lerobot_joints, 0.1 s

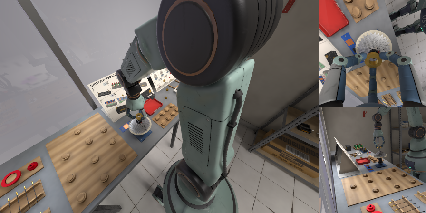R joints 10 1 123 1 48 -130, 349 -66 181, 0 -1 -100, -49 87 -1, 36, tips 0 -25 146, 23 13 146, -23 14 146. Torso joints 280. Base. Camera 22 150 673, 42 -52 -74, -77 -63 0
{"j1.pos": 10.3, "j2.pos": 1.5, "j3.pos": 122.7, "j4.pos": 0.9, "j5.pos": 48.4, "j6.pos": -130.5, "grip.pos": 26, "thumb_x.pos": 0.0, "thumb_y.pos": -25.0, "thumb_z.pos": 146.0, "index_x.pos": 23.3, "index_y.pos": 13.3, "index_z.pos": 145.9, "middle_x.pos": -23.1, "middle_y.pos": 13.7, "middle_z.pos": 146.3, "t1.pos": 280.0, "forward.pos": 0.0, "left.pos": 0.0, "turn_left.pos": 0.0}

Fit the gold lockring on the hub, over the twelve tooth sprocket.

{"j1.pos": 9.4, "j2.pos": 1.6, "j3.pos": 123.2, "j4.pos": 1.1, "j5.pos": 47.6, "j6.pos": -129.9, "grip.pos": 15, "thumb_x.pos": 0.0, "thumb_y.pos": -17.2, "thumb_z.pos": 143.0, "index_x.pos": 13.2, "index_y.pos": 7.1, "index_z.pos": 141.8, "middle_x.pos": -12.1, "middle_y.pos": 7.2, "middle_z.pos": 141.9, "t1.pos": 280.0, "forward.pos": 0.1, "left.pos": 0.1, "turn_left.pos": 0.0}
